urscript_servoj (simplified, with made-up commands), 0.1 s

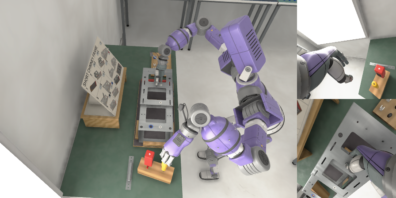R joints -35 132 49 94 136 -48 110, 552 -124 176, 5 93 -36, 10 -37 -92, 0, tips 17 60 117, 22 69 124, 4 67 125, -13 67 121. L joints 151 69 -88 93 68 -106 58, 499 443 392, 0 0 -100, -71 -70 0, 40, tips 15 -19 124, 21 -75 125, 4 -74 126, -13 -75 121. Torso joints 402. Base. Camera 594 815 1211, 1 -62 -78, -100 -4 3
right: servoj([-0.6116, 2.3086, 0.8620, 1.6449, 2.3685, -0.8384, 1.9229])
right: rq_move(255)
right: set_thumb([0.017, 0.060, 0.117])
right: set_index([0.022, 0.069, 0.124])
right: set_middle([0.004, 0.067, 0.125])
right: set_ring([-0.013, 0.067, 0.121])
left: servoj([2.6424, 1.1980, -1.5356, 1.6252, 1.1940, -1.8501, 1.0168])
left: rq_move(149)
left: set_thumb([0.015, -0.019, 0.124])
left: set_index([0.021, -0.075, 0.125])
left: set_middle([0.004, -0.074, 0.126])
left: set_ring([-0.013, -0.075, 0.121])
set_torso([0.402])
set_base([0.000, 0.000, 0.0000])

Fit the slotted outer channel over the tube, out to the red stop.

right: servoj([-0.6180, 2.3085, 0.8558, 1.6446, 2.3619, -0.8313, 1.9182])
right: set_thumb([0.017, 0.079, 0.103])
right: set_index([0.020, 0.042, 0.113])
right: set_middle([0.005, 0.053, 0.119])
right: set_ring([-0.012, 0.061, 0.119])
left: servoj([2.6429, 1.2005, -1.5351, 1.6282, 1.1945, -1.8509, 1.0172])
left: set_middle([0.004, -0.075, 0.126])
